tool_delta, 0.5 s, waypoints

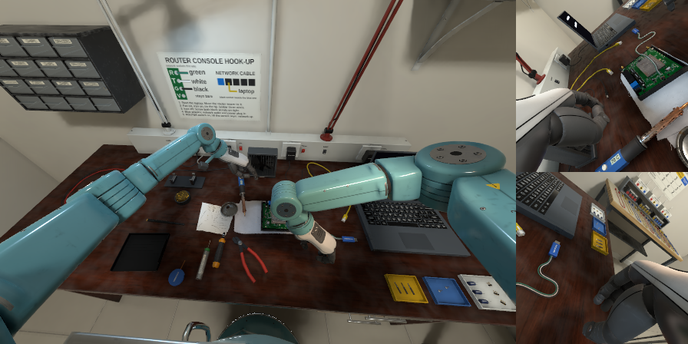R 159 517 177, 0 100 0, 86 0 -52, 28, tips 15 25 125, 21 68 126, 4 68 126. L -72 506 449, 0 100 0, -99 0 -15, 0, tips 33 -78 95, 29 -110 121, 5 -40 64. Base. Head 3 47. Camera 1343, 0 73 69, 100 0 0

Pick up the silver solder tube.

R500499500500500500499t500500500i500500500m500499500 L500501500500500500500t500500500i500499500m500500500 B480578604 E499500
